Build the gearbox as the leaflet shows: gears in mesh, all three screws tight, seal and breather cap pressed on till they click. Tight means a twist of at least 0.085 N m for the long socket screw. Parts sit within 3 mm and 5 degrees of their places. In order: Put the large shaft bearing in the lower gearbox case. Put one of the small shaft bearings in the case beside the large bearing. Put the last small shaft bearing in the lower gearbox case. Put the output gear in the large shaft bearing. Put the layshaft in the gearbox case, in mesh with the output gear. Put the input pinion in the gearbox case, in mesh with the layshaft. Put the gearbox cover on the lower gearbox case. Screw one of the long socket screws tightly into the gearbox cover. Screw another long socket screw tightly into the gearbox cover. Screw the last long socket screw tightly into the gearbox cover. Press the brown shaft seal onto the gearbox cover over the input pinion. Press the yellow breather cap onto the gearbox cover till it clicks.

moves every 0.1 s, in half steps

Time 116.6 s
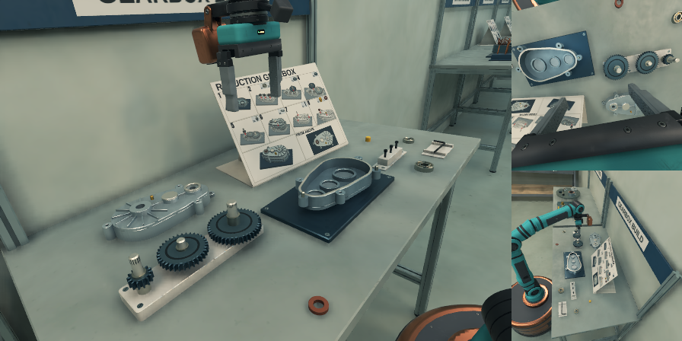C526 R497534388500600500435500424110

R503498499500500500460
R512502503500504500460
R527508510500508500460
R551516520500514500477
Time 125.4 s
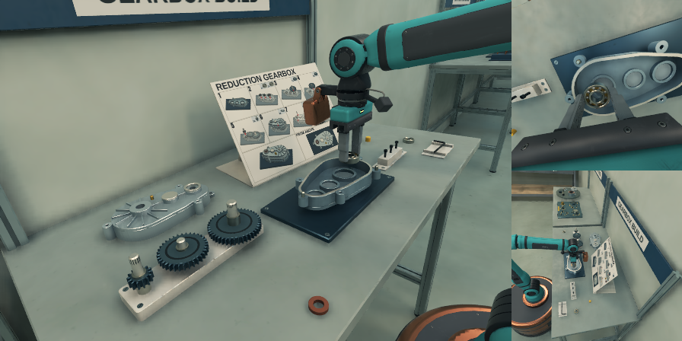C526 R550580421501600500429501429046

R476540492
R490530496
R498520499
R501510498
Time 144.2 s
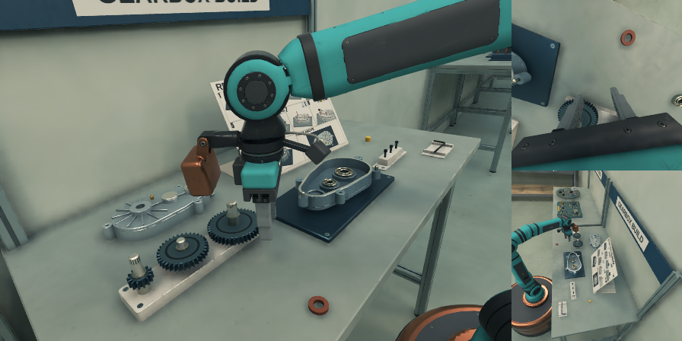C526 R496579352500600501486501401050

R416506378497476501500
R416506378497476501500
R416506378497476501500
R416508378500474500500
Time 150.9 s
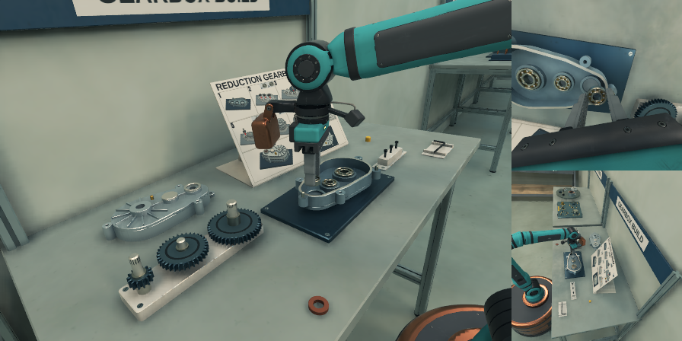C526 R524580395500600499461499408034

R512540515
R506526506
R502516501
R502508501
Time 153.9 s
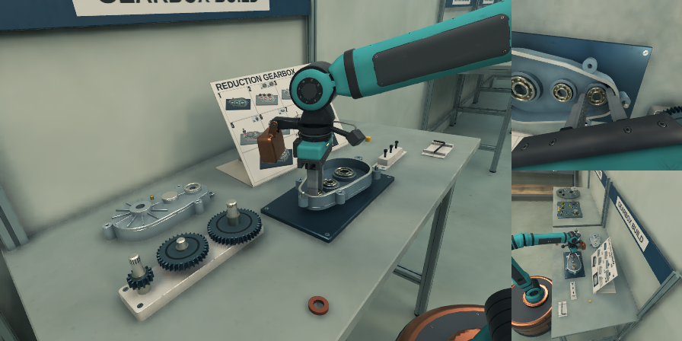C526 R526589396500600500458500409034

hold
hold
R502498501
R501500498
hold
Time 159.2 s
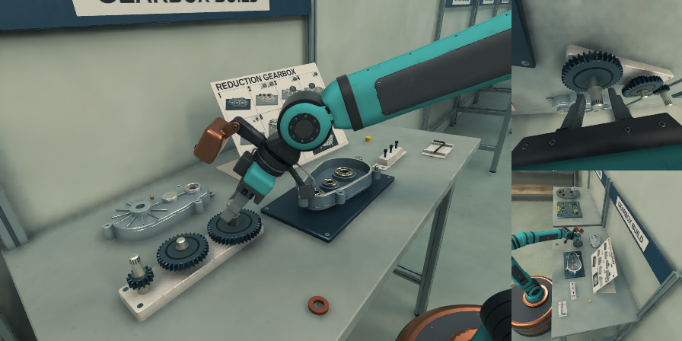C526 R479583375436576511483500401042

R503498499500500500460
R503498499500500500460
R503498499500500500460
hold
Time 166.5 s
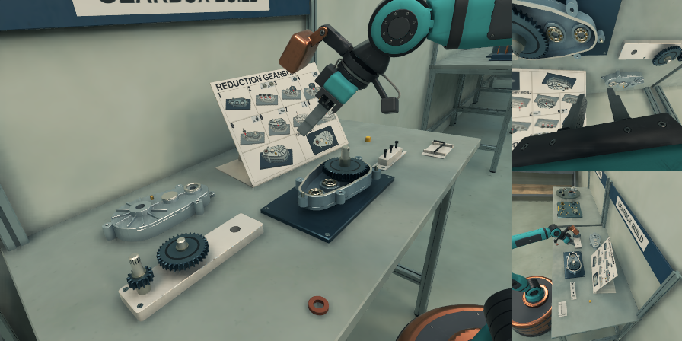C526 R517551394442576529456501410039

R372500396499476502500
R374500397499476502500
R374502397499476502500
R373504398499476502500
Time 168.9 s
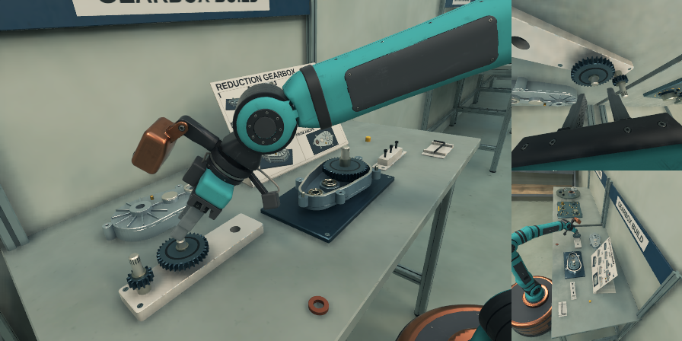C526 R461576353434575501498500400039

R487534501
R488532500
R491528499
R496520500
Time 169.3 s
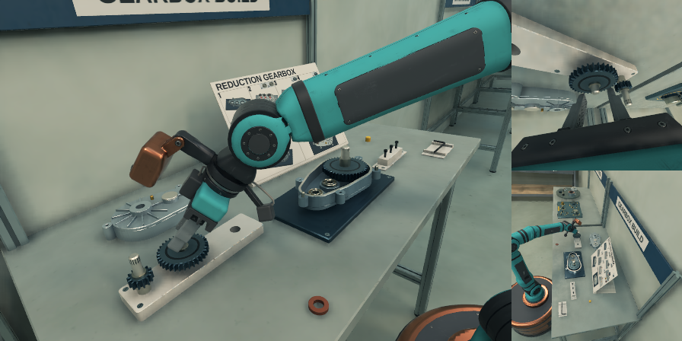C526 R459582353434575501498500400039

R497514501
hold
R500504500
hold
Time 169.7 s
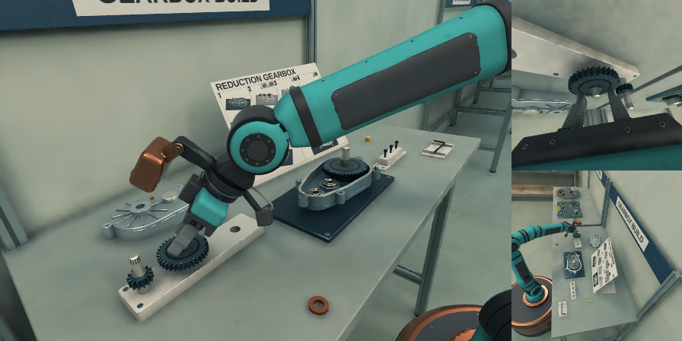C526 R458583353434575501498500400039

hold
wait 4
R503494502
hold
hold
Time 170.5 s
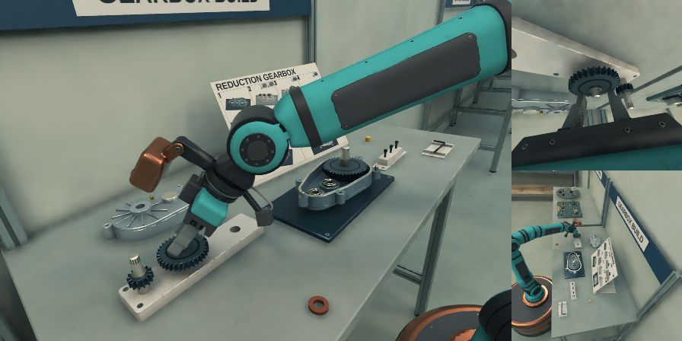C526 R458583353434575501498500400039

hold
R503498499
hold
hold
R503498499500500500462
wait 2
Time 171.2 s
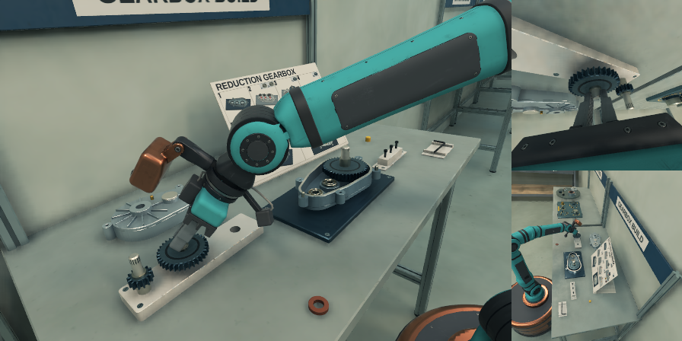C526 R458583353434575501498500400015

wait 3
R502486501
R503466502
R517444511500504500500
R540422527499510502500
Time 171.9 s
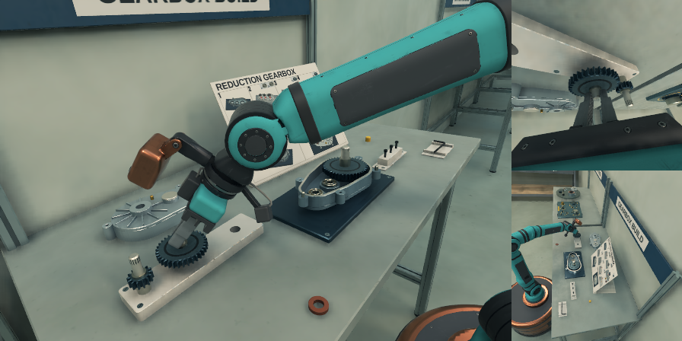C526 R458581353435576502498500400015

R569416548499516502500
R595424567501520503500
R611442579502520501500
R621460586502520501500
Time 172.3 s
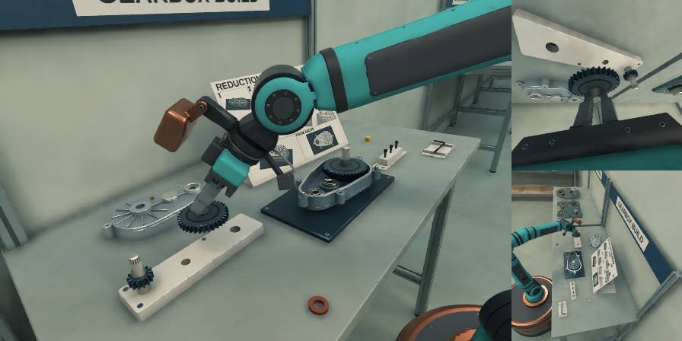C526 R470570362435575507489500401015

R624470588500520500500
R626478589500522500500
R628480590500522500500
R628482590500522500500
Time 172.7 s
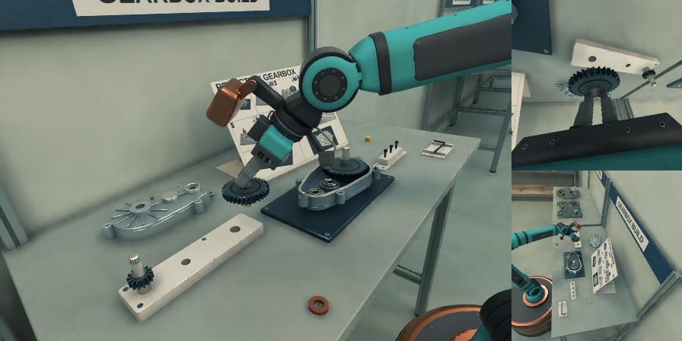C526 R487567374436575513480500402015

R628484590500522500500
R626484589502522501500
R626488589502522501500
R626490589502522501500
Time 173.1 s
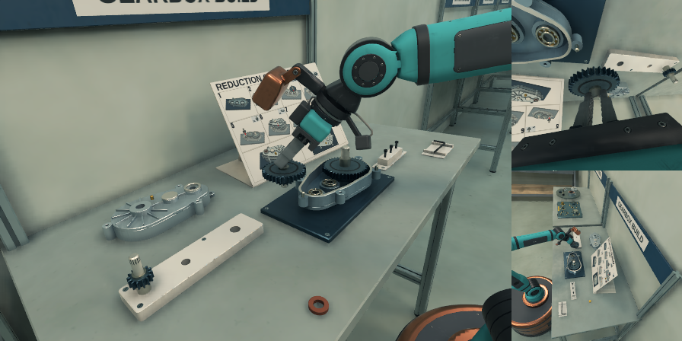C526 R508565389438575521467500405015

R624496588500522500500
R619504585500522500500
R605516573500520500500
R585530561501520498500
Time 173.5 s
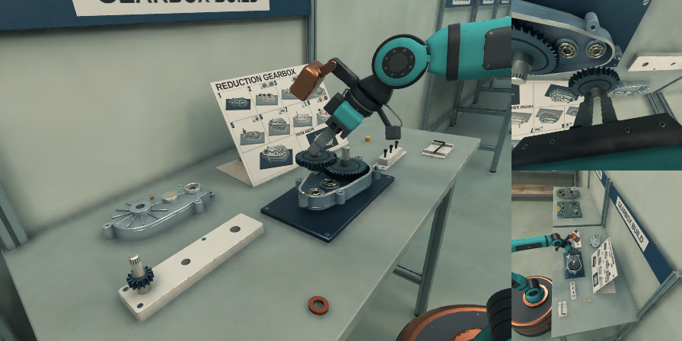C526 R527565403440575528457499410015

R562536541501518498500
R536534525503516499500
R519526512502512501500
R508516505
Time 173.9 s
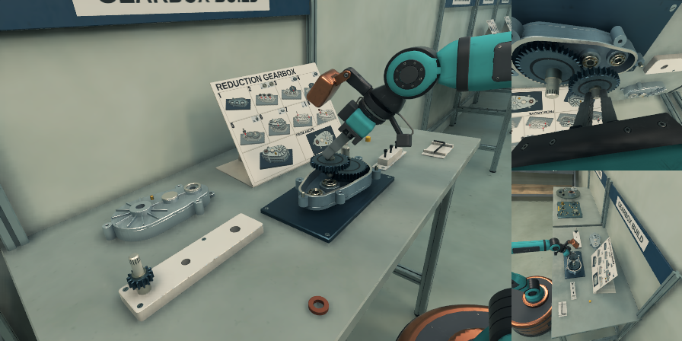C526 R534571408443575533449500414015

R504508500
R503502499
hold
hold
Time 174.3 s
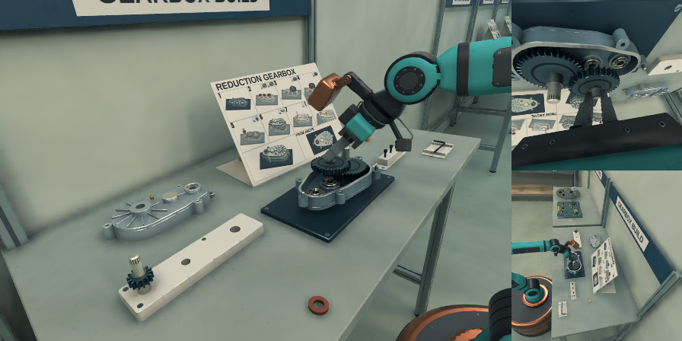C526 R534573408444575534448500415015

R501496498
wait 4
R501496498
hold
hold
R502500497
R502506497
R502510497
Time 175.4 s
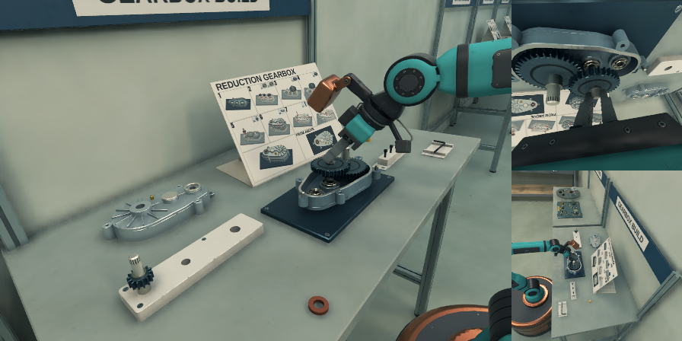C526 R534574408444575534448500415015

R502510497
R501506498
hold
hold
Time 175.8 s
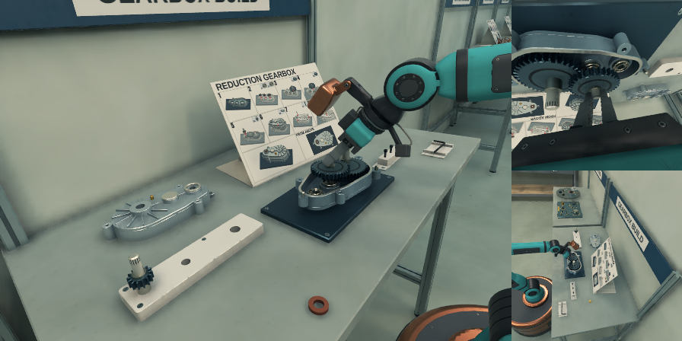C526 R534575408444575534448500415015

hold
hold
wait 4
R501500498
R501504498
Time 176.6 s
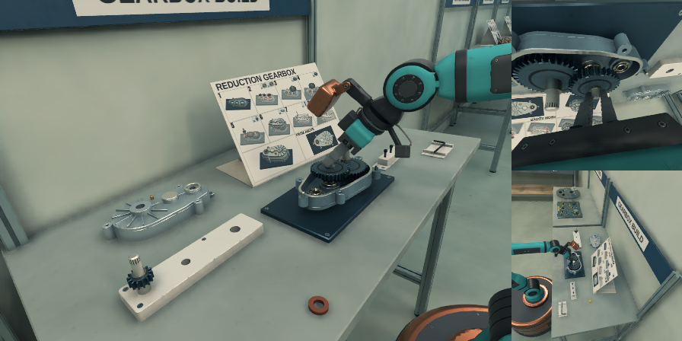C526 R534576408444575534448500415015

R501508498
R503506499
R503504499
hold
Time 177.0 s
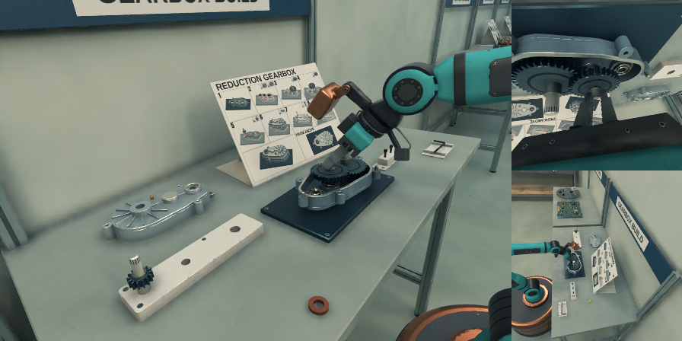C526 R534577408444575534448500415015

hold
R501496498500500500500
hold
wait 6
R501496498500500500523
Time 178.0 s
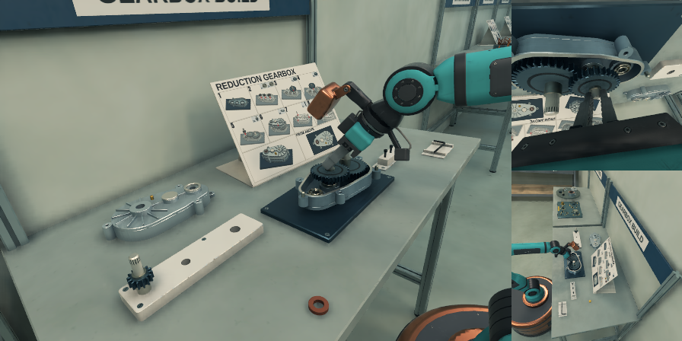C526 R534577408444575534448500415015

R501498498
hold
hold
hold
R502490497500498500500
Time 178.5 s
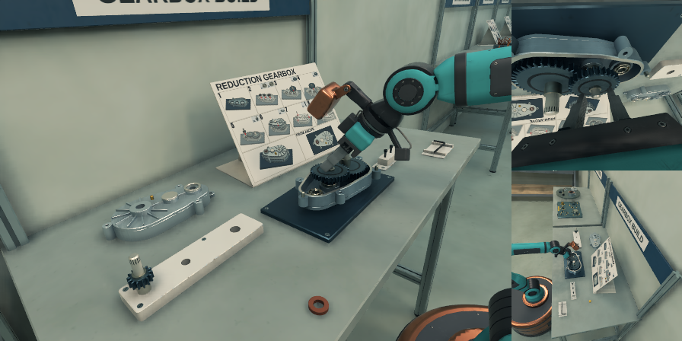C526 R534577408444575534448500415038

R505474492500496500500
R491458473500490500500
R466444448500486500500
R435446426500482500500
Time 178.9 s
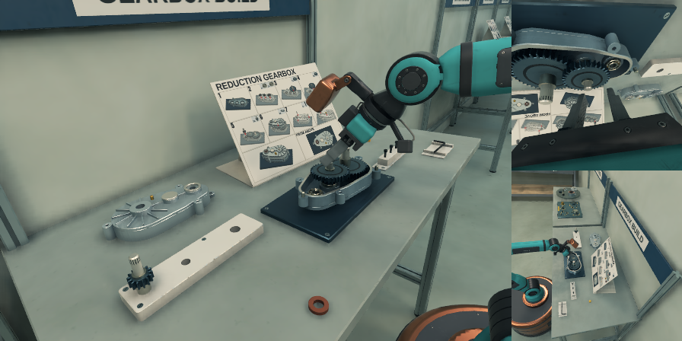C526 R532571404442575531452500412038

R409454412500480500500
R393468404500478500500
R383478400500478500500
R378486397499478502500
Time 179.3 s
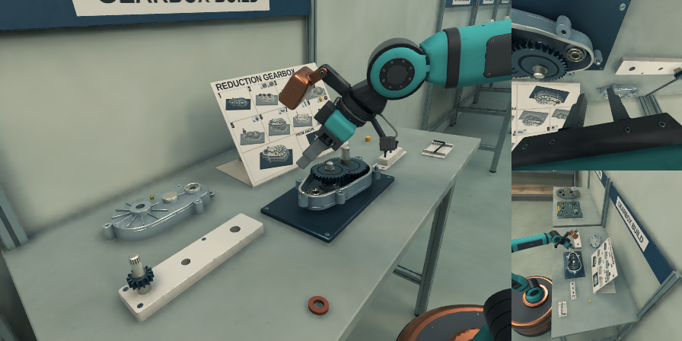C526 R516566390439575526462501407038

R377492399499478502500
R375494398499478502500
R377494399499478502500
R377494399499478502500
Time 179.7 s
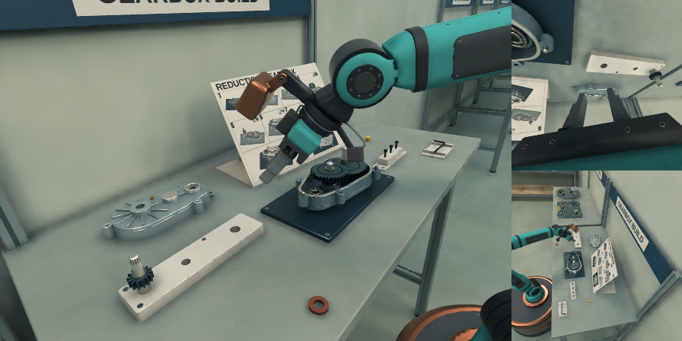C526 R497565375437575519473501404038

R377494399499478502500
R377494399497478501500
R377494399497478501500
R378496402499478502500
